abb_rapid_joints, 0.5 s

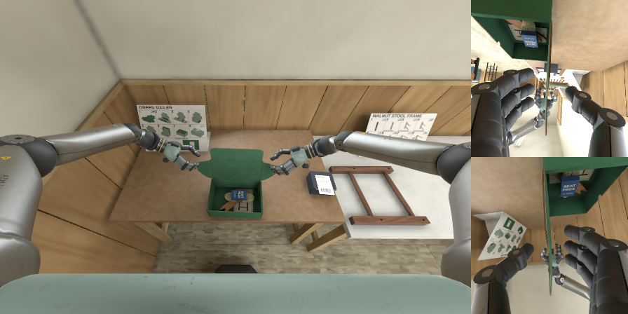R joints 78 48 -115 75 -19 46 -42, 585 -179 1024, 2 82 -57, -100 4 2, 41, tips 0 -31 145, 23 28 146, 0 28 147, -23 28 146. L joints 78 42 -114 63 -26 54 -50, 607 188 1023, -4 -82 -58, 100 -5 -1, 42, tips 0 31 145, 23 -29 146, 0 -29 147, -23 -29 146. Torso joints 928. Base. Head 0 52. Camera 131 0 1648, 62 0 -79, 0 -100 0
T_ROB_R: MoveAbsJ [78.3,48.0,-114.7,74.9,-19.3,45.6,-42.5], vmax, fine, tool0;
T_ROB_R: g_MoveTo 40.8;
T_ROB_R: Set_thumb [0.0,-30.9,144.8];
T_ROB_R: Set_index [23.0,28.3,146.3];
T_ROB_R: Set_middle [0.0,27.6,146.6];
T_ROB_R: Set_ring [-23.0,27.7,146.5];
T_ROB_L: MoveAbsJ [78.0,42.0,-113.9,63.2,-25.8,54.0,-50.2], vmax, fine, tool0;
T_ROB_L: g_MoveTo 41.7;
T_ROB_L: Set_thumb [0.0,30.8,144.7];
T_ROB_L: Set_index [23.0,-29.0,146.3];
T_ROB_L: Set_middle [0.0,-28.6,146.6];
T_ROB_L: Set_ring [-23.0,-28.6,146.4];
Set_torso [928.4];
Set_base [0.0,0.0,0.0];
Set_head [0.1,51.5];

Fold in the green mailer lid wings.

T_ROB_R: MoveAbsJ [71.8,43.8,-113.8,67.5,-15.5,46.3,-43.9], vmax, fine, tool0;
T_ROB_R: g_MoveTo 23.6;
T_ROB_R: Set_thumb [0.0,-22.0,144.8];
T_ROB_R: Set_index [23.0,20.7,146.3];
T_ROB_R: Set_middle [0.0,18.3,146.6];
T_ROB_R: Set_ring [-23.0,18.4,146.5];
T_ROB_L: MoveAbsJ [71.8,37.3,-113.6,55.1,-22.4,55.5,-51.3], vmax, fine, tool0;
T_ROB_L: g_MoveTo 25.5;
T_ROB_L: Set_thumb [0.0,22.8,144.7];
T_ROB_L: Set_index [23.0,-21.5,146.2];
T_ROB_L: Set_middle [0.0,-19.3,146.5];
T_ROB_L: Set_ring [-23.0,-19.4,146.4];
Set_head [0.1,51.4];
